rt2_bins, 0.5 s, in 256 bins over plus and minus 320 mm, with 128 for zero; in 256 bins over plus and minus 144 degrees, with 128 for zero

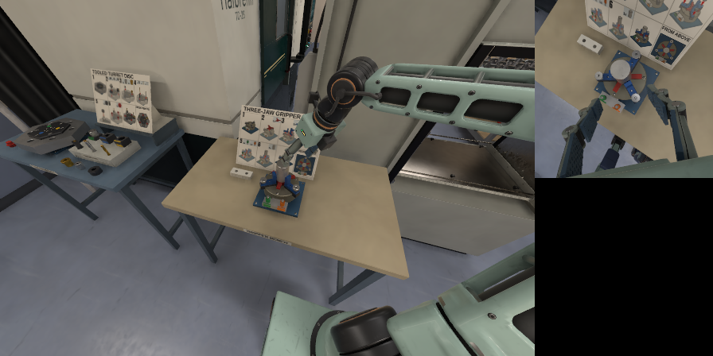R 450 197 289, 30 29 -91, 71 -71 1, 80. Base. Head 17 47. Camera -4 159 659, 66 20 -73, 30 -95 0

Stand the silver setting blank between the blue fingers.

1 128 128 128 128 128 128 107 128 128 128 128 128
